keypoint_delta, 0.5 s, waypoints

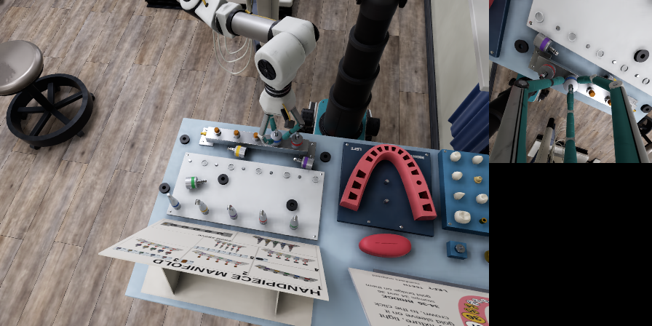R 28 807 491, 0 100 0, -97 0 23, 32, tips 0 -22 199, 19 11 199, -20 11 200. Base. Camera 868, -7 89 45, 100 8 0

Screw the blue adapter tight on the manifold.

R499496502483501557518501442t500497500i501501500m499500500 B500500500
